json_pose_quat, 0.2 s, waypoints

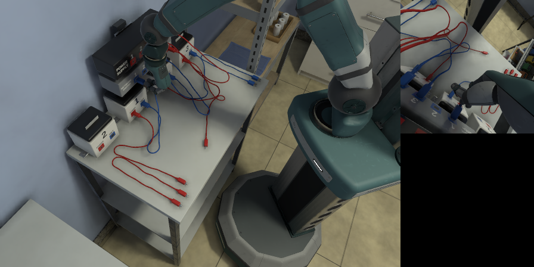R 514 -329 171, 45 -52 -73, -43 58 -69, 0, tips 56 54 112, 21 42 118, 5 44 115. Base. Camera 574 335 841, -20 -53 -82, -96 29 5
{"arm": {"position": [0.514, -0.329, 0.171], "rotation": [0.139, -0.300, 0.879, -0.344], "gripper": 0.000, "thumb": [0.056, 0.054, 0.112], "index": [0.021, 0.042, 0.118], "middle": [0.005, 0.044, 0.115]}, "base": [0.000, 0.000, 0.000]}

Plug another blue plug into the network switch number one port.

{"arm": {"position": [0.515, -0.330, 0.167], "thumb": [0.060, 0.054, 0.111], "index": [0.021, 0.045, 0.120], "middle": [0.005, 0.046, 0.119]}}
